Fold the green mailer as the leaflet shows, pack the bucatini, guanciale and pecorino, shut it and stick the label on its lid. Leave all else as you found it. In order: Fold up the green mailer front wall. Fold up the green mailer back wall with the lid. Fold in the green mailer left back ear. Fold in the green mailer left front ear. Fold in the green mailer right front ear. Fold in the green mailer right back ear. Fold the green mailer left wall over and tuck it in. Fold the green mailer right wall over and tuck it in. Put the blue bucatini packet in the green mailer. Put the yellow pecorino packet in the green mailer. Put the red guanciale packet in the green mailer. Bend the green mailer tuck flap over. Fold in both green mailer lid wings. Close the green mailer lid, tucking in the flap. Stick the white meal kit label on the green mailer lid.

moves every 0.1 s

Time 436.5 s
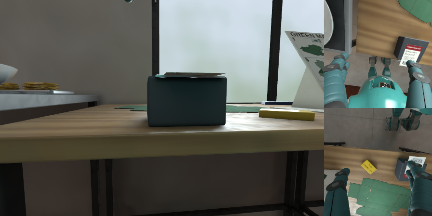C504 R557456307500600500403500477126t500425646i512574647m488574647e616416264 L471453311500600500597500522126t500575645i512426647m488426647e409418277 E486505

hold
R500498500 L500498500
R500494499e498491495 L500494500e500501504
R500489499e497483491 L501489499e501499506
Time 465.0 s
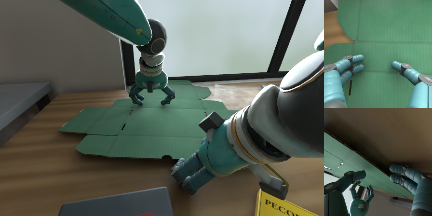C529 R518554307473577558435530430048t500467630i512532631m488532631e582457301 L496554367497589546600506493058t500537636i512462638m488462638e457469288 E493529

R492497513509462508500e547498485 Lt500507504
R490497512505458505500i500500499e543492483 Lm500501502
R489498510503456503500e531492485 Lm500501503
R489499508501459501500
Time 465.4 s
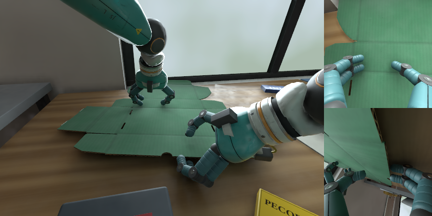C529 R513552310436568536484534407048t500467630i512532631m488532630e598455294 L496554367497589546600506493058t500537637i512462638m488462639e457469288 E493529

R495501506500474500500m500498500
R500502504500490500500 L498517499
Lm500500502
hold
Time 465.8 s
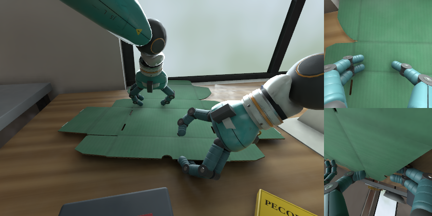C529 R512553311430569520506534406049t500467630i512532631m488533631e602457292 L495554367497589546600507494058t500538637i512462638m488463639e457469287 E493529

R499500503500500499500 Lt500506502m500500501
R497498502503498492500
R496497501507496483500e444454517 Lm500499501
R496497501510495477500m500498499e426447514
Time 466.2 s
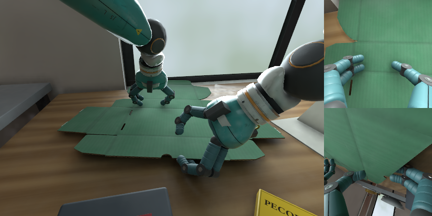C529 R511552310438575522513538408048t500467630i512533631m488531631e590447296 L495555367497589545600507494058t500538637i512462638m488462639e457469287 E493529

R496498500512495472500i500499500e409447506
R496497501513495469500e399453494
R498498502513499471500e405466484
R499499502512502475500m500500501e416480478
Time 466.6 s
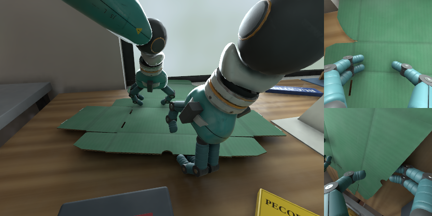C529 R511551311471589536535544418048t500467630i512533631m488531630e552428295 L496554367497589546600507494058t500538636i512462638m488463638e457468288 E493529

R499500502511503476500m500501501e425490474 Lm500499502
R500500503510506480500e444499478 Lm500498502
R503499506503516495500i500498499m500501500e495505500
R508502509497526509500e541512522 L499515499
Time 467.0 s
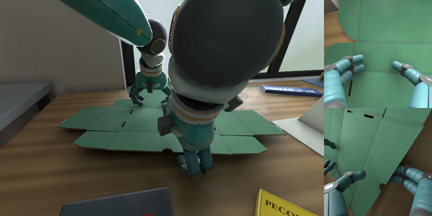C529 R512550312498588548536546419048t500467630i512533631m488531631e533427289 L496555367497589546600507494059t500539637i512462638m488463638e458469287 E493529

R510504511494531513500e555519526 L499508499
R508505509495529510500i500498499e547522520 L498499497498500501500
R504503506497517505500e527514510 L496488488496500501500m500497501
L493480477493499500500t500503501m500500499
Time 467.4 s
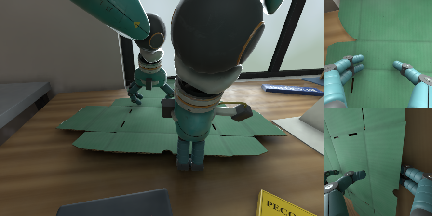C529 R515551314503591542496542410048t500467630i512532630m488532631e552434297 L495552364496590543600507493064t500542639i512462638m488461640e455464287 E493529

L486484469487499499500t500498499
Ri500499500 L481497466481499498500t500496499
L481507469480499498500
L485514475484499499500t500498499
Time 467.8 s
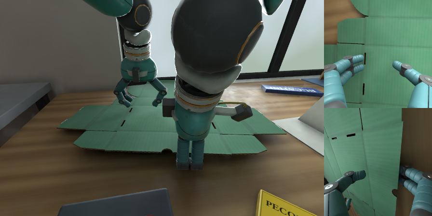C529 R515551315503590543495543410048t500467630i512531630m488532631e552434297 L488548350498598521600504494061t500540638i512462638m488462639e445458288 E493529

Ri500500501 L492523486491500500500
R500500500 L497528495
R499496502e506499501 L500520498499500500500
R498490505501500500500e509497500 Lm500501500
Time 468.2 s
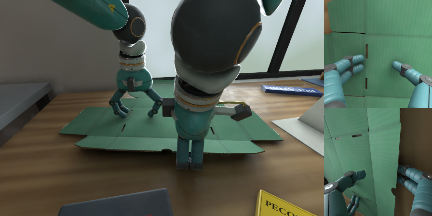C529 R515551315503590543496543410049t500467630i512533632m488534632e552434297 L486555347499599514600502493060t500538636i512462638m488460638e444463288 E493529

R499487508503500500500e511496500 Lt500501502m500502500
R500485511504500500500i500498498e510494499
R500488513501500500500i500497498m500497499e514497501 Lm500503501
R500490515497500500500i500496497m500496498e518498501 Lt500501503
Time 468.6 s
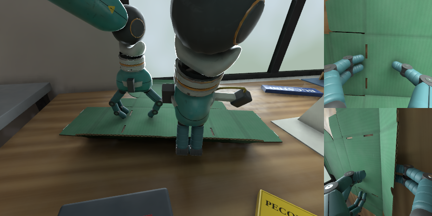C529 R515545319503588547496547412051t500467630i512534632m488535632e557433297 L486555347499599514600502493060t500539636i512462638m488460638e443463288 E493529

R501493516494500501500
R500495518492500501500m500495498 Lm500504501
R500497519491500500500i500495498m500495498e512502501
R500499519491500501500e516510503
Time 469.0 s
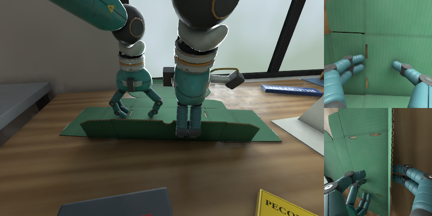C529 R515543326503593537496537407049t500467630i512533630m488534631e563433297 L486555347499599514600501494060t500539637i512462638m488461639e443463288 E493529

R501502519491500501500m500495499e513511503
R500504519492500501500i500496499m500495499 Lt500501502
R500506518491500501500i500496499
R500508518491500501500
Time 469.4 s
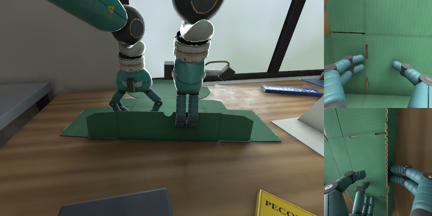C529 R515545332502597524495525403048t500467630i512532630m488532630e567438299 L486555347500599514600501494060t500539637i512462638m488462639e443463288 E493529

R500510518492500501500 Lt500501502
R500511515493500501500i500497500
R500508509495500500500m500496500
hold
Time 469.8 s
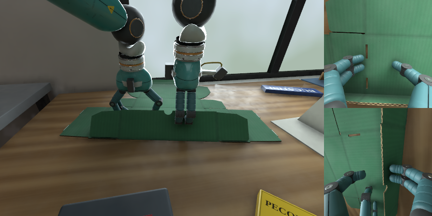C529 R516548337501599514495514401047t500467630i512531630m488531630e568445301 L486555347500599514600501494060t500539637i512462638m488462639e443463288 E493529

Rm500497500
Ri500499501
R500501501t500505500m500499500
R500499497502500500500i500500501m500500501 Lm500502500
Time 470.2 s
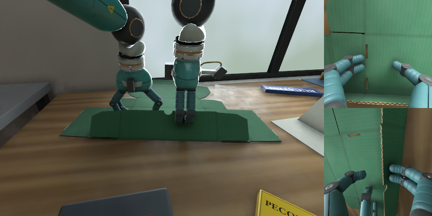C529 R516548337501599514495514401045t500468630i512531630m488531630e568445301 L486555347500599514600501494060t500539637i512462638m488462639e443463288 E493529

R500497491
R499499485t500505499i500501500m500501500e498490498
R498502482498500500500t500504500e497493499
R495506483496500500500t500504500
